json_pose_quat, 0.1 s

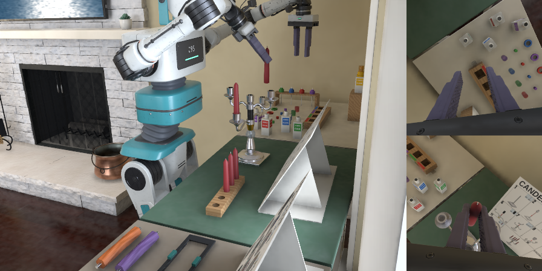R 384 159 1184, 48 38 -79, 62 -78 0, 17. L 441 480 1158, 0 0 -100, -92 39 0, 44. Base. Camera 857 -1291 1426, -44 83 -34, 89 45 -5
{"right": {"position": [0.384, 0.159, 1.184], "rotation": [0.107, -0.894, -0.312, -0.303], "gripper": 0.017}, "left": {"position": [0.441, 0.480, 1.158], "rotation": [0.000, 0.550, -0.835, -0.001], "gripper": 0.044}, "base": [0.000, 0.000, 0.000]}

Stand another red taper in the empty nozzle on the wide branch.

{"right": {"position": [0.364, 0.205, 1.166], "rotation": [0.134, -0.863, -0.384, -0.299], "gripper": 0.012}, "left": {"rotation": [0.001, 0.550, -0.835, 0.000]}}
